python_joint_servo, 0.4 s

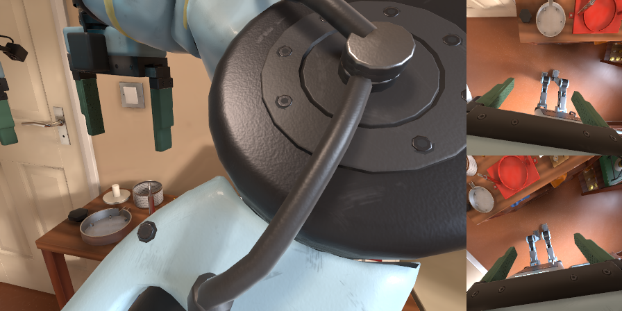R joints 167 25 -82 86 -50 115 -107, 412 -120 392, 0 0 -100, 0 -100 -1, 110. L joints 163 40 -79 103 130 -115 75, 384 188 353, 0 0 -100, 0 -100 0, 110. Torso joints 281. Base. Camera 196 -374 484, 85 39 -36, 43 -90 4
right.servo_j([2.922, 0.443, -1.439, 1.500, -0.872, 2.009, -1.874])
right.gripper.move(0.110)
left.servo_j([2.851, 0.704, -1.379, 1.794, 2.270, -2.010, 1.307])
left.gripper.move(0.110)
torso.move(0.281)
base.move(0.000, 0.000, 0.000)

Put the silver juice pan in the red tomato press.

right.servo_j([2.922, 0.439, -1.439, 1.498, -0.872, 2.010, -1.873])
left.servo_j([2.851, 0.707, -1.379, 1.795, 2.271, -2.010, 1.306])
base.move(0.077, 0.058, 0.166)
